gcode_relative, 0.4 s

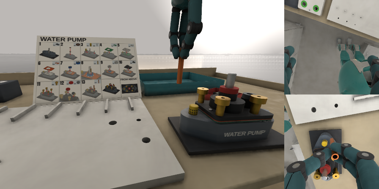R 395 -259 196, 0 0 -100, 92 -39 0, 0, tips 0 -8 145, 12 6 146, -12 9 147. L 344 276 397, 0 0 -100, 0 -100 0, 126, tips 0 75 145, 12 -74 147, -12 -74 147. Base. Head -29 18. Camera 190 -45 188, 83 -45 -31, -48 -88 0

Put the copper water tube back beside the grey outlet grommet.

T1 G91 G1 X-53.1 Y-80.7 Z35.4
